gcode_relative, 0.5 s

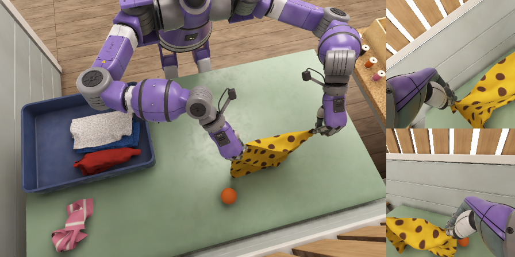R 575 29 282, 1 53 -85, 100 -1 0, 0, tips 13 42 124, 20 49 125, 2 48 126, -13 47 121. L 575 283 273, 10 -3 -99, -99 8 -10, 0, tips 13 -46 124, 23 -51 126, 3 -49 127, -12 -47 121. Base. Camera 766 -184 1040, -36 10 -93, 25 97 1

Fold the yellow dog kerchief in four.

T1 G91 G1 X-32.1 Y-13.7 Z-15.5 A0.0 B-0.9 C1.1 S0.0
T2 G91 G1 X-31.0 Y-14.6 Z-15.9 A-0.6 B0.3 C-1.8 S0.0
